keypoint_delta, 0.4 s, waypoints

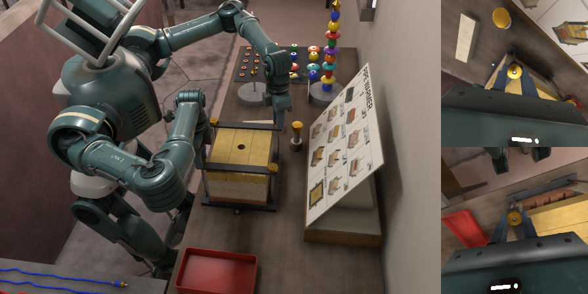R -125 793 815, 0 100 0, 26 0 96, 28. L 112 794 962, 1 100 0, 20 0 -98, 27. Base. Camera 955, -6 68 73, 100 9 0

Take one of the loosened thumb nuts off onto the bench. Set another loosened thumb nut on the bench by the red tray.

R501500499534501517464501485 L501500502523499527474500469 B500500500
